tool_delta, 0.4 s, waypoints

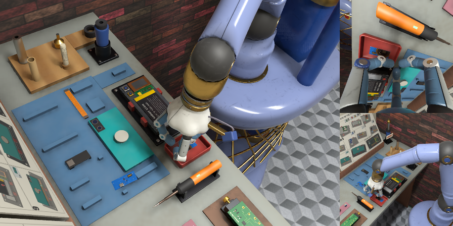R 79 664 415, -13 99 -9, -87 -16 -47, 12, tips 0 -14 133, 13 7 133, -12 7 132. Camera 707, 8 79 61, 100 -10 0

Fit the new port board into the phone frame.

R513618519516494552501t500500500i500500500m499500500
